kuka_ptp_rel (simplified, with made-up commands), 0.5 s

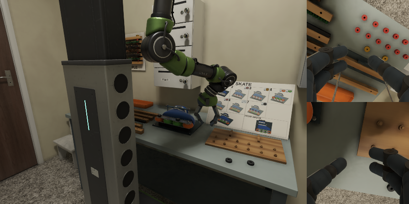R joints 33 -18 93 25 -105 37, 276 -290 110, 6 -1 -100, 33 -94 3, 31, tips 0 -24 145, 12 24 147, -12 23 146. L joints 52 -17 121 -35 -84 -121, 219 500 278, 0 0 -100, -40 92 0, 28, tips 0 23 146, 12 -22 146, -12 -22 146. Torso joints 823. Base. Camera -499 -523 426, 79 56 -26, 58 -82 -3

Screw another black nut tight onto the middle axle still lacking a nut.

R: PTP_REL {A1 21.13, A2 7.68, A3 -14.14, A4 -27.36, A5 0.22, A6 -39.23}
R: GRIP(30.6)
L: GRIP(28.2)
